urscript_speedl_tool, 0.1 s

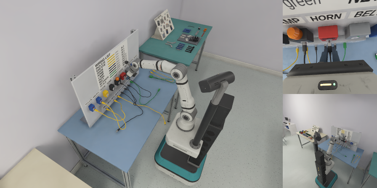R -125 1039 1204, -40 89 23, 49 0 87, 13. Base. Camera 1254, 0 72 69, 100 0 0

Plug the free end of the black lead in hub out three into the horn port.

speedl(in_tool([0.020, 0.001, 0.009, 0.00, 0.00, 0.00]), a=5)
rq_move(255)
set_base([0.000, 0.000, 0.00])
